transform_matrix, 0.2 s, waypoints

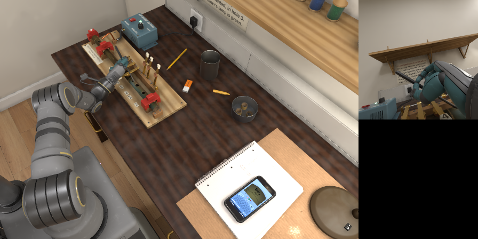R 463 477 109, 73 68 -12, 59 -53 61, 0, tips 14 30 91, 16 45 92, 6 37 53. Base. Camera 157 -303 884, 33 45 -83, 80 -60 0
matrix: -0.350 0.592 0.726 0.463 0.514 -0.527 0.677 0.477 0.783 0.610 -0.120 0.109; gripper: 0.000; thumb: 0.014 0.030 0.091; index: 0.016 0.045 0.092; middle: 0.006 0.037 0.053
base: 0.000 0.000 0.000

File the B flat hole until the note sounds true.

matrix: -0.353 0.591 0.725 0.462 0.512 -0.527 0.679 0.476 0.783 0.610 -0.117 0.110; thumb: 0.017 0.045 0.082; index: 0.020 0.030 0.081
